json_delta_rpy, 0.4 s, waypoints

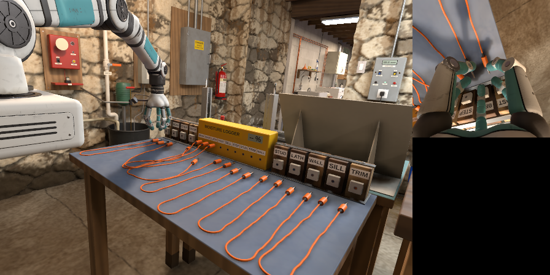R 674 383 837, 0 -1 -100, 98 18 0, 44, tips 0 -30 146, 28 -9 146, 18 24 147, -18 25 147, -29 -9 147. Base. Camera 4 -519 1074, 72 65 -24, 68 -74 6

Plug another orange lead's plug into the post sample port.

{"arm": {"position": {"x": 2.9, "y": 6.8, "z": 1.2}, "rotation": {"roll": 0.4, "pitch": -0.2, "yaw": -1.9}, "thumb": {"thumb_x": 0.0, "thumb_y": 0.1, "thumb_z": 0.0}, "index": {"index_x": 0.1, "index_y": -0.1, "index_z": 0.0}, "middle": {"middle_x": -0.4, "middle_y": -0.6, "middle_z": 0.0}, "ring": {"ring_x": -0.4, "ring_y": 0.3, "ring_z": -0.4}, "little": {"little_x": -0.4, "little_y": 0.2, "little_z": 0.0}}, "base": {"forward": -0.2, "left": 0.3, "turn_left": 0.0}}
